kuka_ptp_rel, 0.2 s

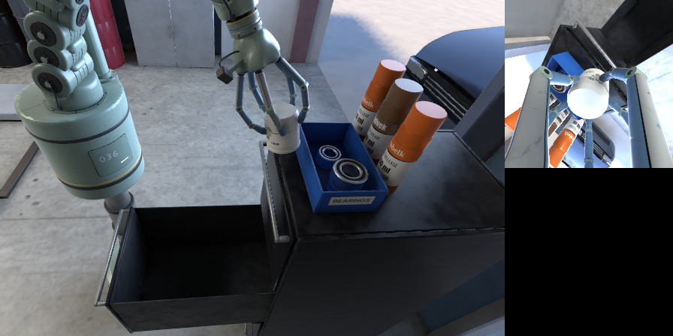R joints -36 9 13 15 -22 21 -105, 615 198 799, 41 20 -89, -59 80 -9, 69, tips 0 -40 191, 40 -13 191, 24 33 191, -24 33 191, -39 -13 191. Torso joints 486. Camera 860 -244 1163, -40 57 -72, 77 64 8

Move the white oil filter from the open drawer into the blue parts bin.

PTP_REL {A1 -4.21, A2 2.97, A3 -0.77, A4 -4.75, A5 3.74, A6 3.13, A7 -1.64}
GRIP(53.7)
